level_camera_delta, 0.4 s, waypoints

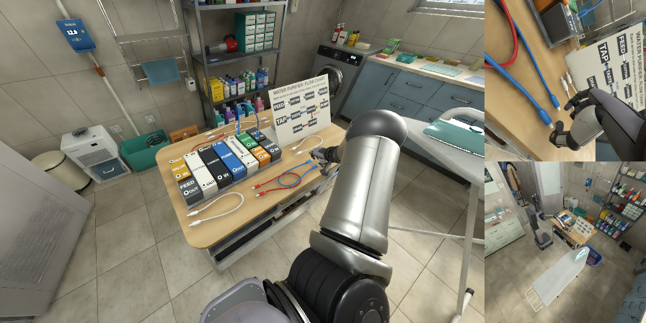R 358 578 519, 27 95 18, -46 -4 89, 14, tips 14 21 90, 14 58 92, 5 36 62, -8 34 55. Base. Head -28 48. Camera 1375, 0 74 67, 100 0 0

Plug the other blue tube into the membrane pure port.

R496535492502501496501t501500501i500499500m500500500r500500500 B500500500 E500500
